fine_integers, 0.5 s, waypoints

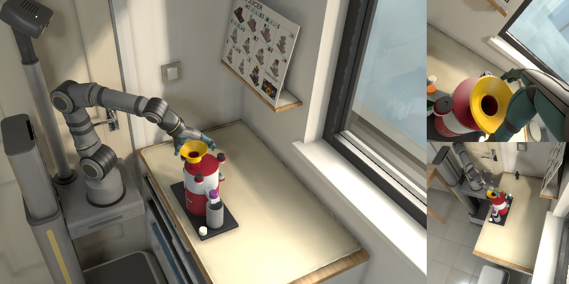R 347 -183 290, 3 6 -100, 94 -34 0, 81, tips -2 -17 97, 20 97 98, 3 106 95. Base. Camera -64 -1180 1177, 34 70 -62, 90 -44 0
34679,-18319,29004,-25391,-17857,-888,8060,-239,-1675,9691,1979,9743,9816,312,10598,9513,0,0,0

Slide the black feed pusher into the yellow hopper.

34694,-18300,31161,-25390,-17855,-888,8060,1176,-2371,9545,1766,10232,9598,312,10301,9711,-8,7,0
